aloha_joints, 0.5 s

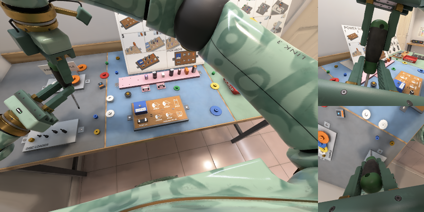R joints 107 -15 -75 63 -124 112 93, 461 182 229, -1 24 -97, -77 -62 -14, 33. L joints -4 59 -2 131 -42 18 -98, 453 201 189, 62 -78 9, -76 -63 -14, 26. Torso joints 262. Base. Head -12 58. Camera 166 -14 460, 52 -11 -85, -21 -98 0
[-0.073, 1.029, -0.032, 2.286, -0.739, 0.320, -1.708, 0.24, 1.871, -0.260, -1.308, 1.098, -2.156, 1.949, 1.620, 0.30, 0.262, 0.000, 0.000, 0.000, -0.214, 1.008]

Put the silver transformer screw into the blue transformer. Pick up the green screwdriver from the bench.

[-0.070, 1.036, -0.035, 2.285, -0.742, 0.317, -1.707, 0.50, 1.870, -0.253, -1.308, 1.101, -2.154, 1.948, 1.616, 0.00, 0.262, 0.000, 0.000, 0.000, -0.213, 1.007]
